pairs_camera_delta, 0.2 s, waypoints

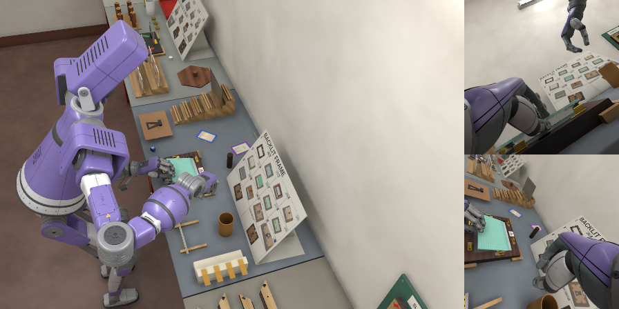R -101 140 1511, 0 62 78, 44 -70 56, 16, tips 15 32 125, 21 62 126, 4 62 125, -13 63 121. L -251 83 1740, 81 37 45, -58 60 55, 2, tips 17 -35 125, 23 -51 124, 4 -51 124, -12 -50 121. Base. Camera 1388, 4 -68 -73

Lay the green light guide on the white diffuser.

R: position x=+0 y=+0 z=+0 grip=+1 ring ring_x=+0 ring_y=-1 ring_z=+0 | L: position x=+2 y=-1 z=+0 rotation rx=-3.3 ry=-6.7 rz=+6.0 grip=+1 thumb thumb_x=+0 thumb_y=-1 thumb_z=-1 index index_x=+1 index_y=-3 index_z=+0 middle middle_x=+0 middle_y=-3 middle_z=+0 ring ring_x=+0 ring_y=-3 ring_z=+0 | base forward=+0 left=+0 turn_left=+0.0
